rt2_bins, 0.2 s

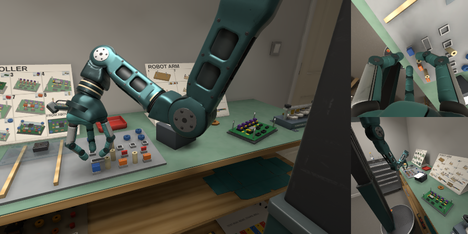R 339 277 82, 0 0 -100, 48 -88 0, 32, tips 0 -24 153, 21 12 153, -21 12 153. Base. Camera -167 290 365, 83 -43 -36, -45 -89 3

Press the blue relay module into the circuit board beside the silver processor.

0 129 127 127 128 128 156 200 128 128 128 128 128 128 128 128 128 128 128 128
